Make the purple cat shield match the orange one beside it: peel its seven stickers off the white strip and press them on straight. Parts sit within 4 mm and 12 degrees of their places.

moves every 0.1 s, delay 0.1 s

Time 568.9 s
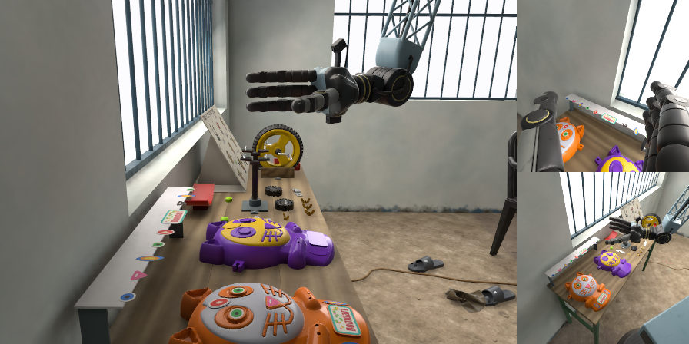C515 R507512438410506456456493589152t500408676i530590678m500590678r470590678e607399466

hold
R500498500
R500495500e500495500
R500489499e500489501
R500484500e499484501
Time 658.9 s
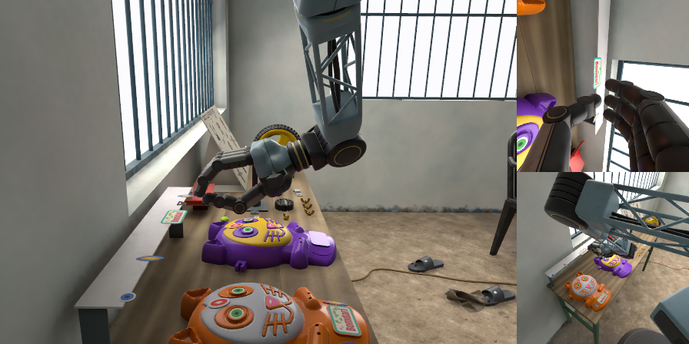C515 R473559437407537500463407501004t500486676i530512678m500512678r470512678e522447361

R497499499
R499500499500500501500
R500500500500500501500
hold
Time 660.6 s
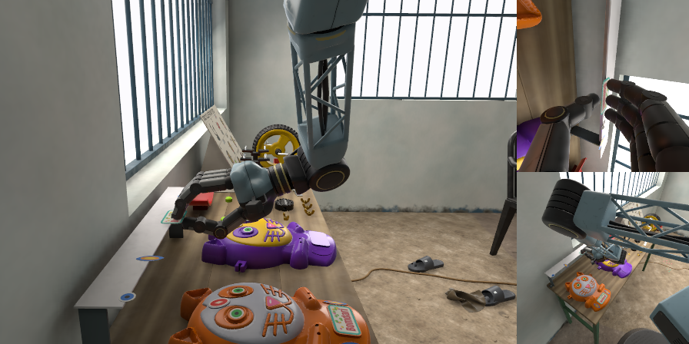C515 R464568429407537500463407500009t500483676i530515678m500515678r470515678e523452357

R495500501
hold
R500499500
Rt500503500i500497500m500497500r500497500
Rt500505500i500495500m500495500r500495500
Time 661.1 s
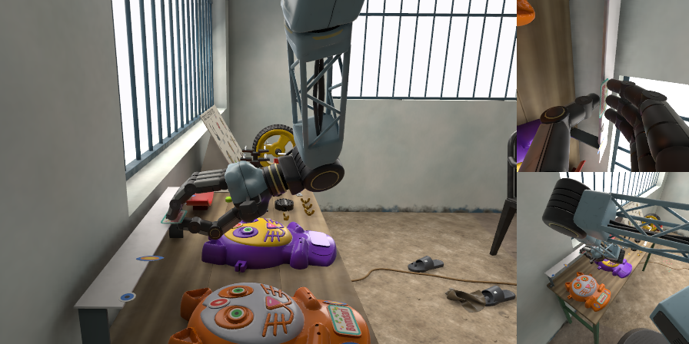C515 R462568429407537500463407500009t500483676i530515678m500515678r470515678e523452358

hold
Rt500505500i500495500m500495500r500495500
Rt500505500i500495500m500495500r500495500
Rt500502499i500499500m500499500r500499500
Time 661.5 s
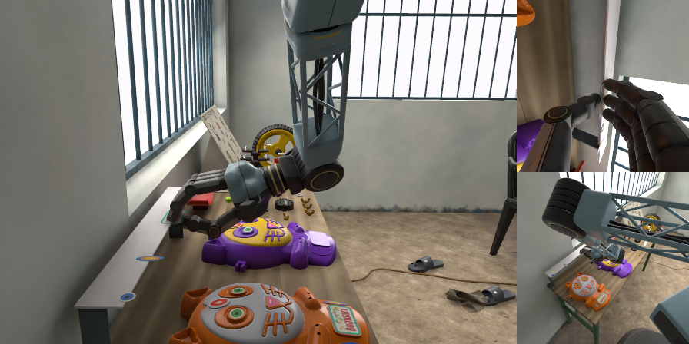C515 R462568429407537500463407500000t500487676i530510678m500510678r470510678e523452358

Rt500511494i500495497m500494497r500495497
Rt500521488i500490494m500489494r500490494
Rt500526485i500487493m500487493r500487493
Ri500488495
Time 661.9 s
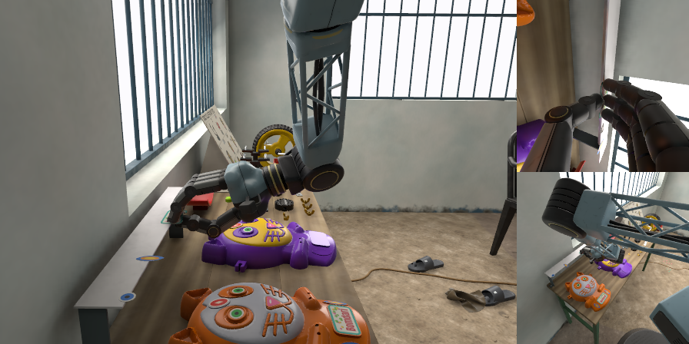C515 R462568429407537500463407500000t500489675i530508677m500509678r470508677e523452358

Ri500488495m500487494r500488495
R502499500500500499500
R502498500500500498500t500524487
R503495500500500497500
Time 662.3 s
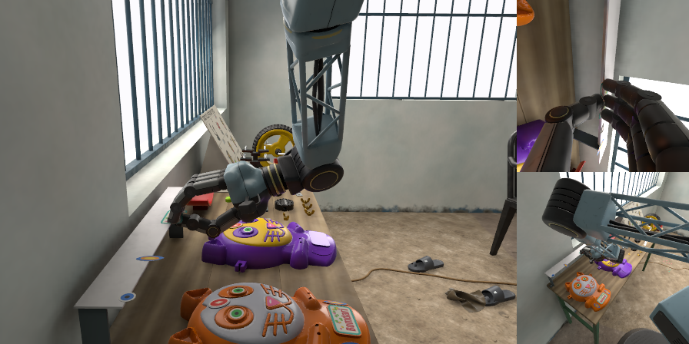C515 R462568429407537500463407500000t500490674i530507677m500508677r470508677e523452358

R503492500500500496500
R503489500500500495500
R503486500500500494500
R504483500500500494500
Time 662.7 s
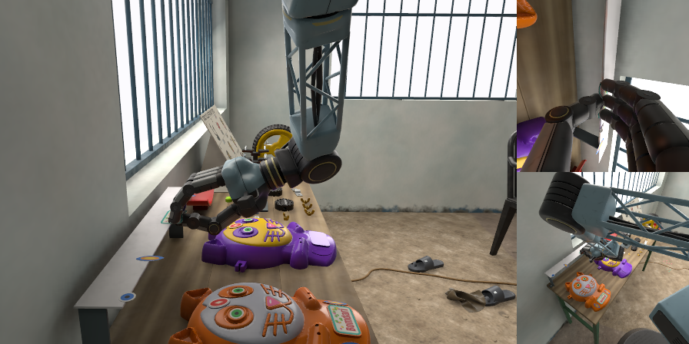C515 R462567429410543500457410501000t500489676i530504676m500507677r470505676e523448357

R505481500500500494500t500528484i500493497m500488495r500492497
R506478500500500494500t500531483i500495498m500488495
R509475500500500494500
R513473501501500494500t500535481i500498500m500488495r500498500
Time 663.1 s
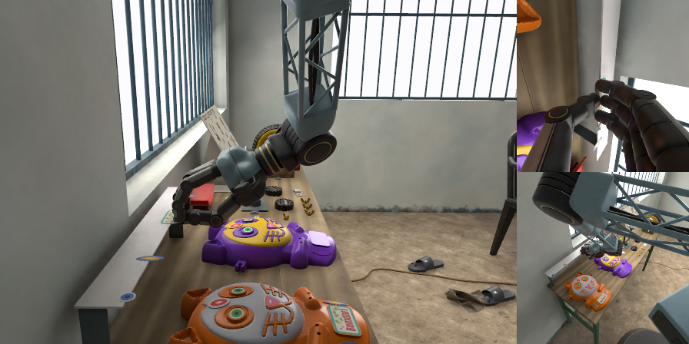C515 R462565429415552500448415501000t500483678i530496672m500504676r470495672e524439355

R518473501500500494500i500498500e507469493
R517488502500500494500t500510495i500499500m500488495e505483496
R517501506t500488505i500501500m500490496r500501500e501496500
R526507511t500486506m500490496e496507509
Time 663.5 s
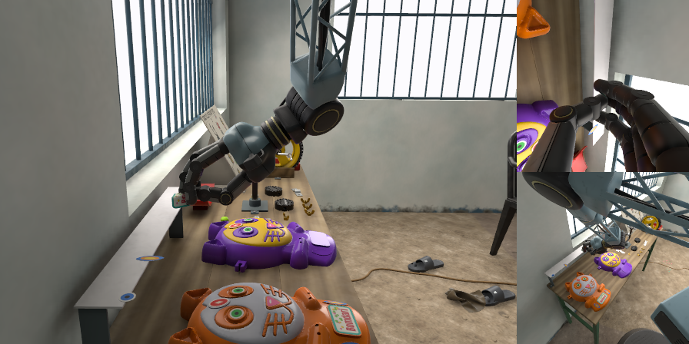C515 R468556429419559500441419500000t500497673i530494672m500513680r470494672e527428353

R535508517i500502500r500502500e493513515
R542511520t500493502i500502500m500496498r500502500e492519517
R546513521t500496500i500502500m500499499r500502500e491522520
R549513522t500494499i500506501m500504499r500506501e491526525
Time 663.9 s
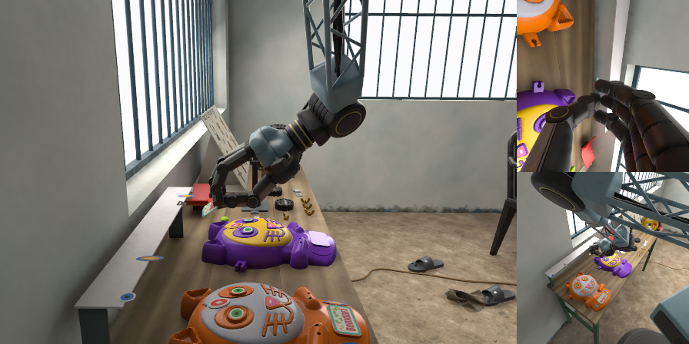C515 R482560436420560500440420500000t500484679i530495672m500506677r470495672e524433358

R549512523499500500500t500493498i500514504m500509501r500515504e491527528
R549513522t500493497i500518504m500512501r500518504e492530529
R549512522t500495497i500516504r500516504e493531533
R550513523t500498498i500510503m500506501e494534534
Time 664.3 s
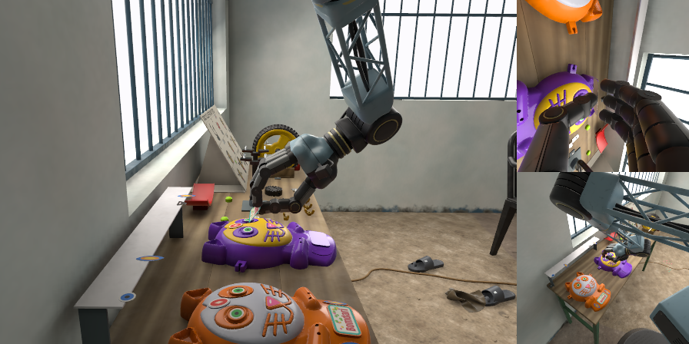C515 R503565445420560500440420501012t500477677i530507675m500513677r470508675e521444369

R549513523i500506502r500505502e497537538
R547513521t500501499r500503501e499538537
R544512520t500502499e500534536
R538511517t500502500e503533532
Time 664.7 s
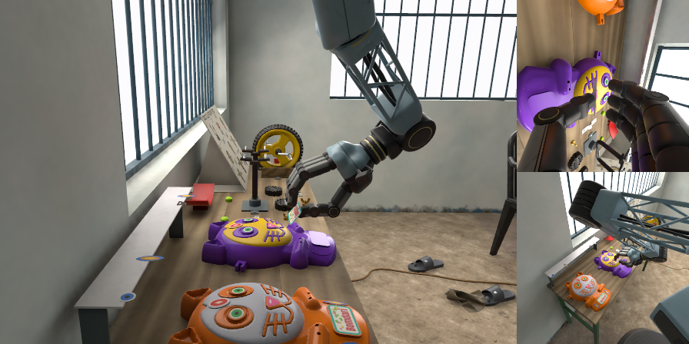C515 R523570454420560500440420500019t500476675i530517678m500518678r470517678e519459384

R531507514t500503500
R522505510t500503501
R514504506
R507502503
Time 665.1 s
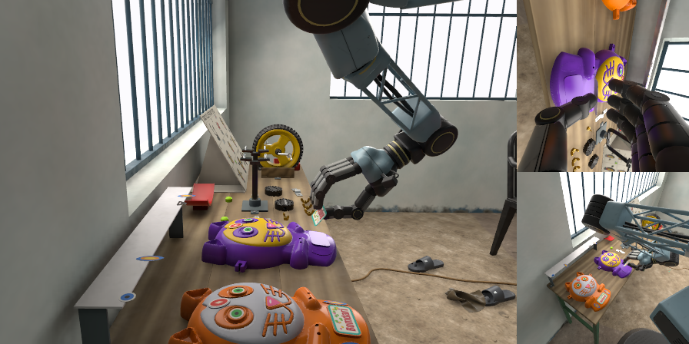C515 R537574460420560500440420500017t500478675i530518678m500518678r470518678e520470395

R504501501
hold
hold
Rt500500501
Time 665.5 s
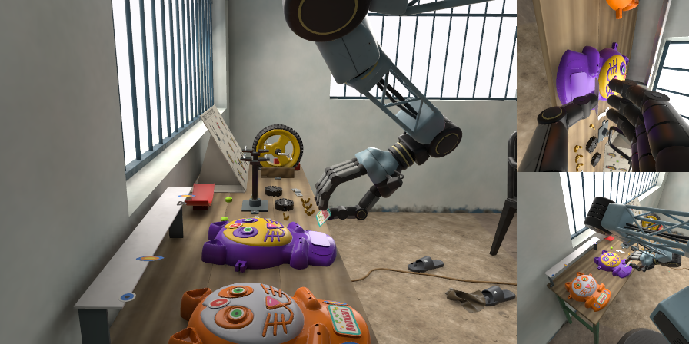C515 R539575461420560500440420500016t500479675i530518678m500518678r470518678e521472397

hold
R500500501
hold
hold
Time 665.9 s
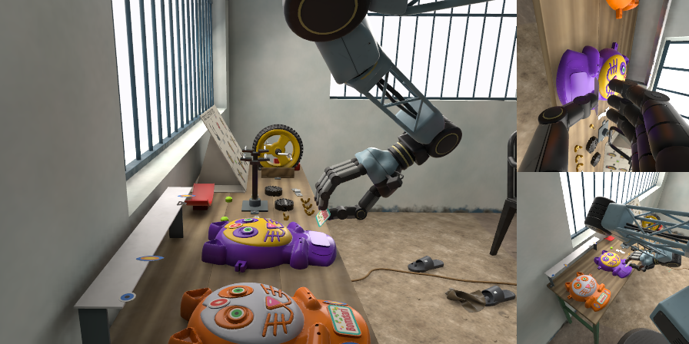C515 R539575461420560500440420500016t500479676i530518678m500518678r470518678e521472397

hold
R496508500
R493516500
R492519501e502511500
R494517501t500500499
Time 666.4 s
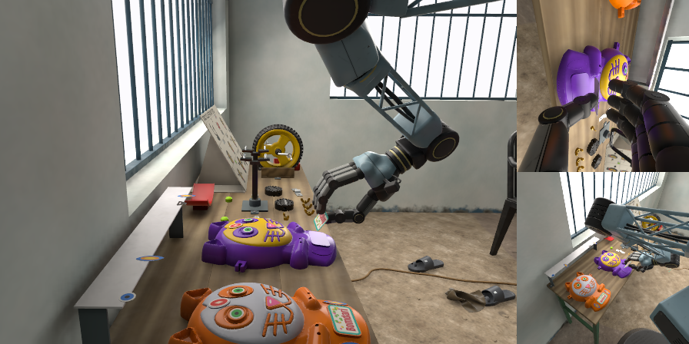C515 R538578461420560500440420500016t500479676i530518678m500518678r470518678e521473397

R497513500500499498500
R500509500500500496500
R501505500500500494500
R501502500500500493500
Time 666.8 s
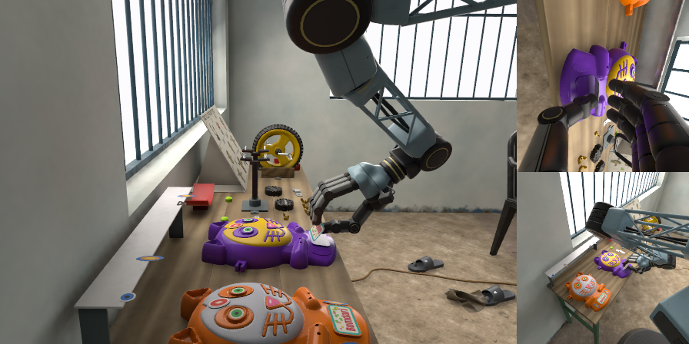C515 R536584462422562499438422500016t500479676i530518678m500518678r470518678e521476397

R501501500500500492500
R501502500500500490500
R501502500501500491500
R500501500501500492500e499494482
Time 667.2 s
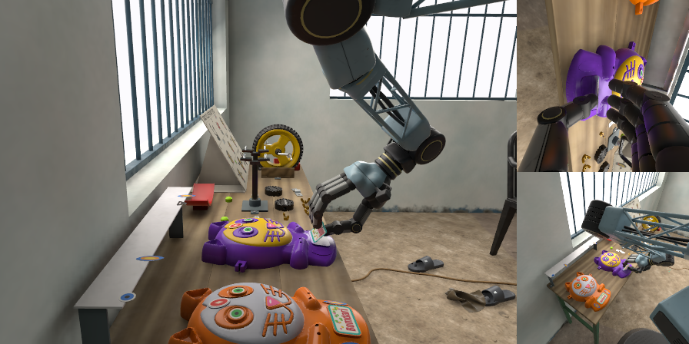C515 R537585462429571499429429500016t500479675i530518678m500518678r470518678e520473391

R500501500500500491500t500499501
R500502500500500490500
R500502500500500490500
R499501500500500490500
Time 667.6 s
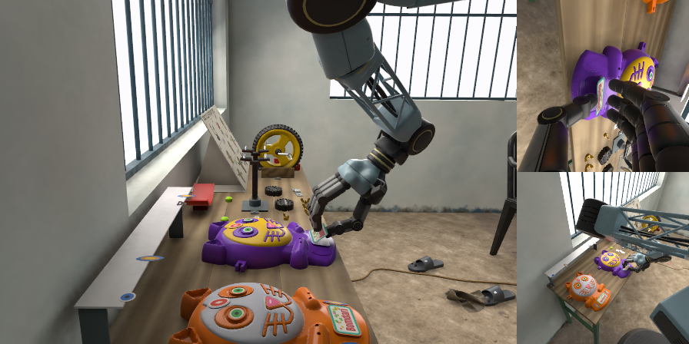C515 R537586461439579499421439500016t500479676i530518678m500518678r470518678e520470385

R499502500500500491500
R499502500500500492500
R499502500501500491500e501496483
R499502500501500489500
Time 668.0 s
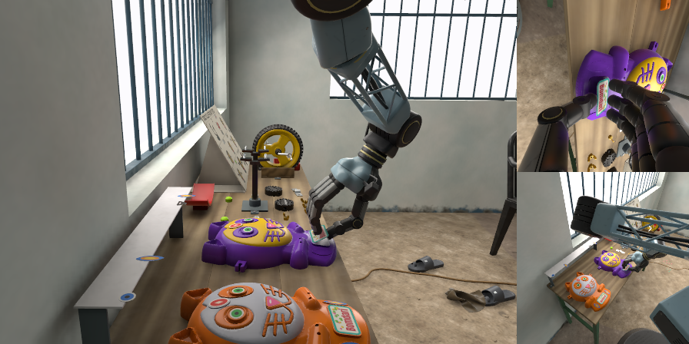C515 R537587461449586499414449500017t500478676i530518678m500518678r470518678e520466380

R499502500500500489500
R499501501500500491500t500501499
R500501500500500494500
R500500499500500496500
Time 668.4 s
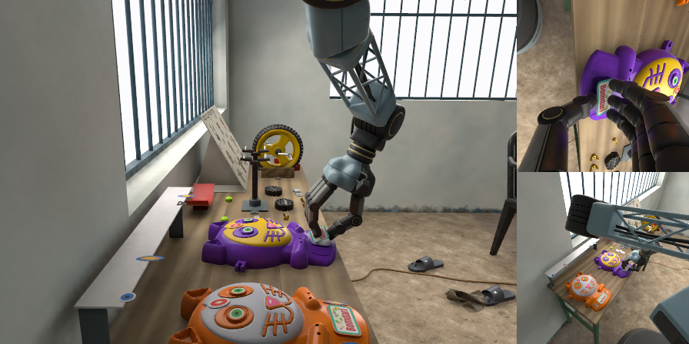C515 R537588462462593499407462500017t500479676i530518678m500518678r470518678e520464374

R500500500
hold
hold
hold
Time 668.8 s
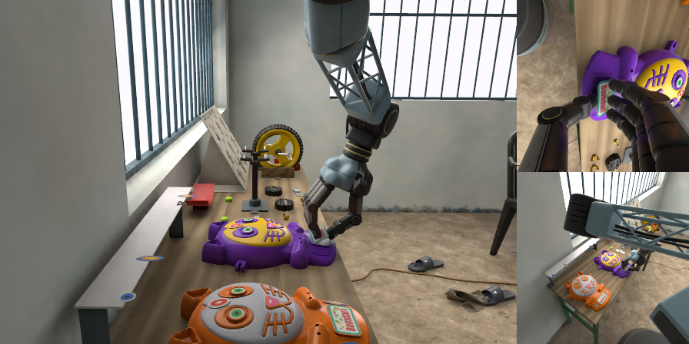C515 R537589461465594499406465500016t500479675i530518678m500518678r470518678e520463373

hold
Rt500500501
hold
Rt500499501
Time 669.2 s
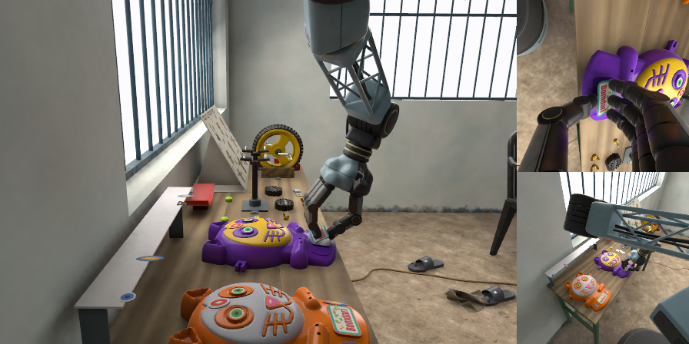C515 R537588461465594499406465500016t500479676i530518678m500518678r470518678e520463373

hold
hold
R499501499500500496500
R499503499500500492500
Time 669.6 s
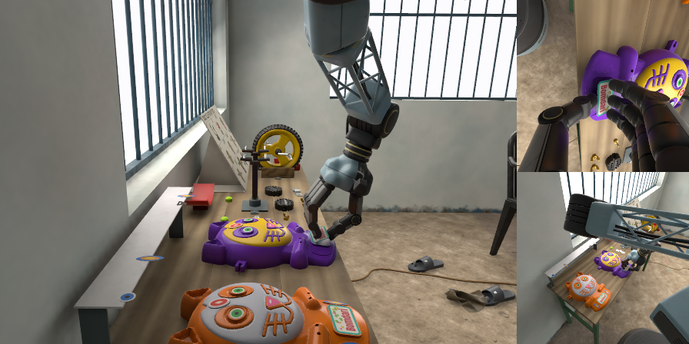C515 R537589461466594499406466500016t500479676i530518678m500518678r470518678e520463373

R498503499500500490500e502499488
R498503499500500490500t500499500
R498502499500500489500t500499500
R498502500500500489500
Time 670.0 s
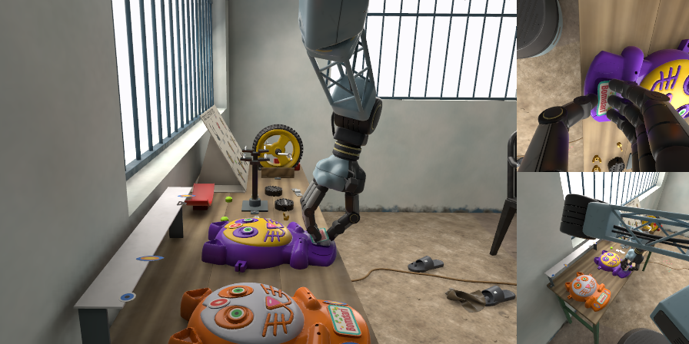C515 R537590461479598499402479500015t500480676i530518678m500518678r470518678e521462368

R498502500500500489500t500498500
R499501500500500490500
R500504500500500494500r500501501
R500506500t500497500i500503500m500503500r500503501
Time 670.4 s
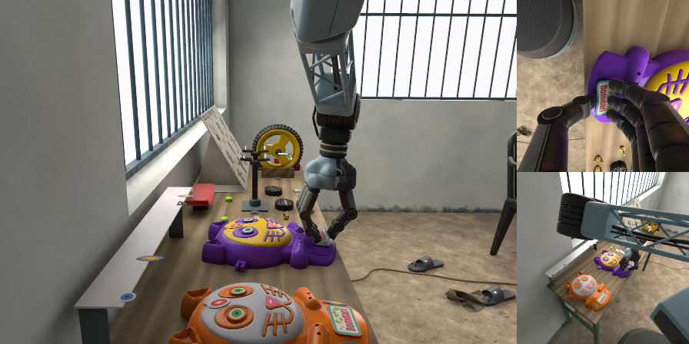C515 R536590461493600500400493500016t500479676i530518678m500518678r470518677e521460365

R502507500500500499500t500497500m500505501r500505501
R503507500t500497500i500504501r500506502
R504506500t500495500i500507501m500508502r500509502
R504506500t500494500i500508502m500509502r500509503
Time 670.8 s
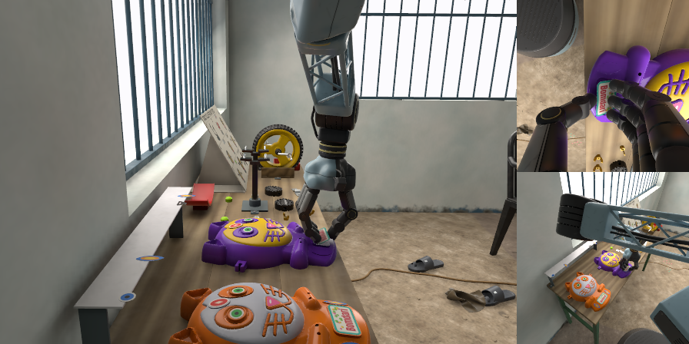C515 R536590461494600500400494500019t500477676i530519677m500519677r470519677e521461365

R503507500t500498500i500507502m500508502r500509502
Rm500507502r500507502
Rr500507502
Rt500501500i500504502
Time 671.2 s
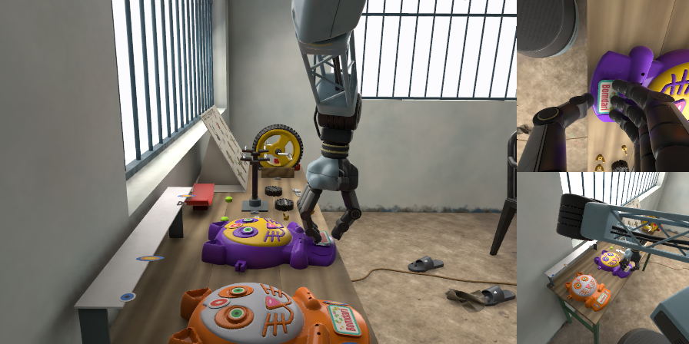C515 R538590461493600500400493500027t500473676i530524678m500523677r470523677e521461365

R499507500r500506503
Rm500505502
hold
R498506500
R497505500m500505502
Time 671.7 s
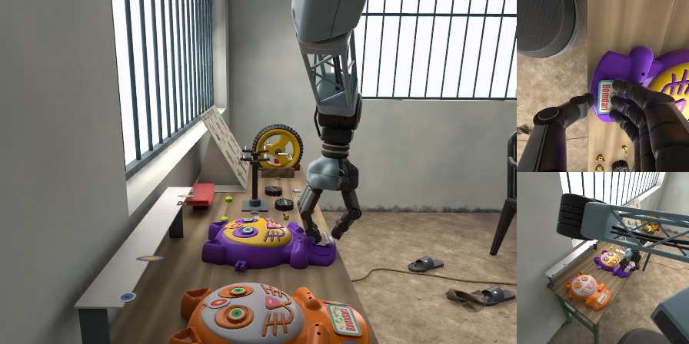C515 R538590461493600500400493500027t500474676i530524678m500524678r470524678e521461365

R497504500i500503502
R497504500m500504502
hold
Ri500502501m500503502r500505502
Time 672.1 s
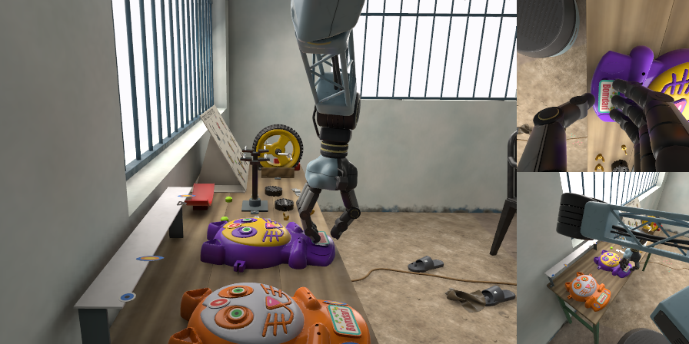C515 R537589461494600500400494500028t500474676i530524679m500525678r470524678e521460365

Rr500504502
hold
Rm500502501
Ri500501500
hold
R499502500
R501500500m500502501r500504501
R503498500i500499500e500501499
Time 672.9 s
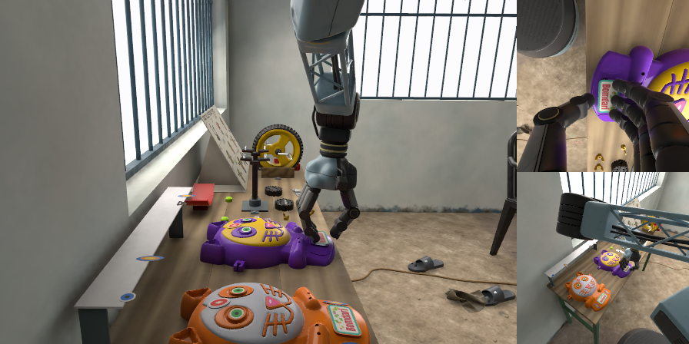C515 R537589461494600500400494500027t500474676i530525679m500524679r470524679e521460365

R505497500
R507498500m500498499r500499499
R508501500r500497499
R506505500
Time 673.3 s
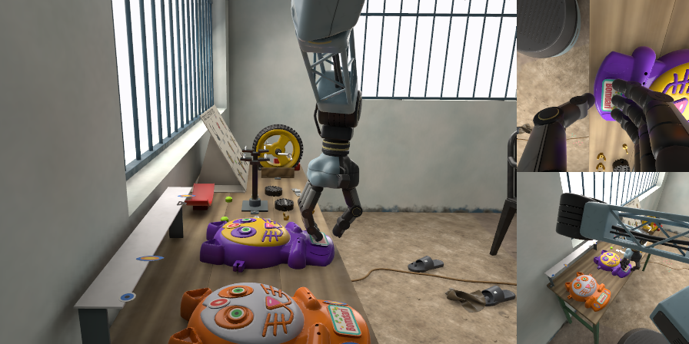C515 R539588461494600500400494500028t500474676i530524679m500526679r470527679e521460365

R501507500
R499507500
R499507500r500499500
R500504500
